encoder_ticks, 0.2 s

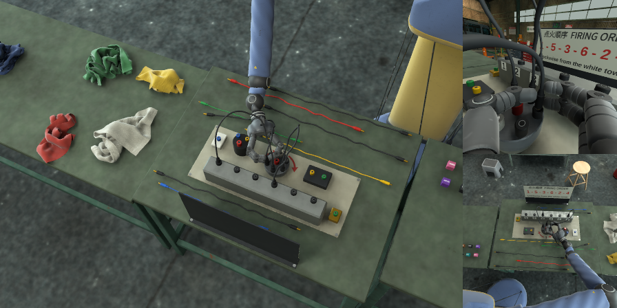R joints 43 68 -96 86 37 24 159, 776 -459 961, 76 63 -13, 64 -76 5, 9, tips 0 -16 158, 15 15 159, -15 16 160. Torso joints 930. Base. Camera 1499 -17 2623, -36 -31 -88, -50 86 -9
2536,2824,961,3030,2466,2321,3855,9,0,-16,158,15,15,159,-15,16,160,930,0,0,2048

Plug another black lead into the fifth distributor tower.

2538,2825,960,3033,2462,2321,3854,0,0,2,147,15,1,151,-15,-1,151,931,0,0,2048
